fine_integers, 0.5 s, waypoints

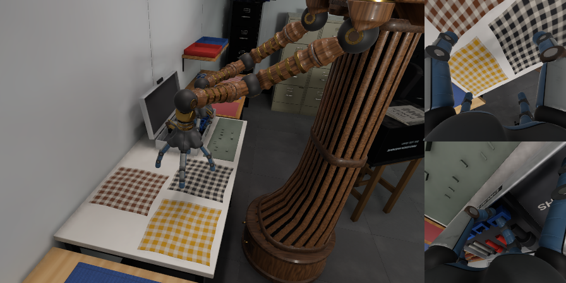R 632 -167 885, -3 -19 -98, 98 -18 1, 5, tips 0 -12 178, 146 0 158, 0 14 179, -146 0 158. L 670 386 1000, 0 0 -100, 0 -100 0, 195, tips 0 110 179, 110 0 179, 0 -110 179, -110 0 179. Base. Camera 577 1213 1640, -1 -85 -53, -100 -3 6
63219,-16689,88490,23125,19207,-2192,543,0,-1151,17807,14562,0,15784,-25,1352,17867,-14580,12,15759,67009,38572,100015,-31402,-16,26,19540,0,10971,17885,10982,0,17879,-1,-10983,17879,-10983,0,17879,0,0,0

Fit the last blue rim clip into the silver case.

63213,-16709,88579,23005,19274,-2212,768,0,-1324,17815,14555,0,15791,-24,1509,17876,-14585,13,15752,67012,38538,100037,-31394,-18,25,19540,0,10971,17885,10982,0,17879,-1,-10983,17879,-10983,0,17879,-7,10,2
